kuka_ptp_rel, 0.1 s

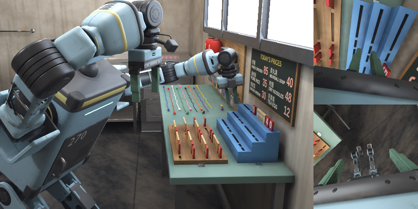R joints 160 30 -86 97 -53 107 -106, 415 -120 333, 0 0 -100, 0 -100 0, 110. L joints 124 73 -73 82 83 -101 -57, 524 560 150, 14 7 -99, 89 42 16, 22. Torso joints 331. Base. Camera 795 -901 541, -39 88 -27, 91 41 -1

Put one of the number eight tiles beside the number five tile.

L: PTP_REL {A1 -1.54, A2 2.62, A3 -0.05, A4 2.16, A5 1.24, A6 -0.07, A7 -0.25}
